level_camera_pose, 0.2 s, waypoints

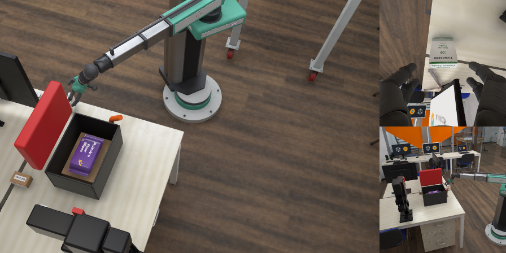R -515 1732 1131, -56 83 -2, 3 0 -100, 103, tips 18 -60 147, 18 60 147, -18 60 147, -18 -60 147. Camera 1870, 6 87 48, 100 -7 0
R371933533444583498503500400103t500500500i500500500m500500500r500500500

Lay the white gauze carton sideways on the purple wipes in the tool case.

R372933532444583499501500400104
